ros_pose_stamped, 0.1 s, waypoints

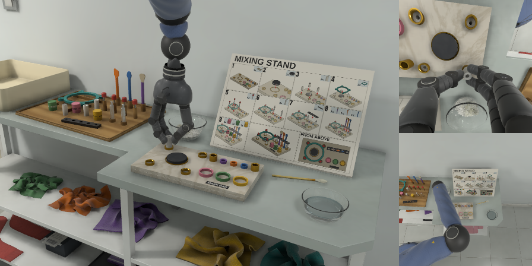R 761 -322 62, -1 6 -100, -42 91 6, 3, tips 0 -14 176, 15 12 177, -15 12 178. Base. Camera 133 -1138 518, 62 68 -40, 75 -66 3
pose: {position: {x: 0.7611, y: -0.3222, z: 0.0621}, orientation: {x: -0.215, y: 0.976, z: 0.032, w: 0.003}}
gripper: {position: 0.0035}
thumb: {thumb_x: 0.0000, thumb_y: -0.0139, thumb_z: 0.1763}
index: {index_x: 0.0152, index_y: 0.0125, index_z: 0.1774}
middle: {middle_x: -0.0152, middle_y: 0.0117, middle_z: 0.1779}
base: {forward: 0.0000, left: 0.0000, turn_left: 0.000}

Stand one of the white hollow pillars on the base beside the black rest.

pose: {position: {x: 0.7610, y: -0.3224, z: 0.0608}, orientation: {x: -0.215, y: 0.976, z: 0.032, w: 0.003}}
gripper: {position: 0.0000}
thumb: {thumb_x: 0.0000, thumb_y: -0.0087, thumb_z: 0.1741}
index: {index_x: 0.0152, index_y: 0.0105, index_z: 0.1764}
middle: {middle_x: -0.0152, middle_y: 0.0087, middle_z: 0.1760}
base: {forward: 0.0000, left: 0.0001, turn_left: 0.001}
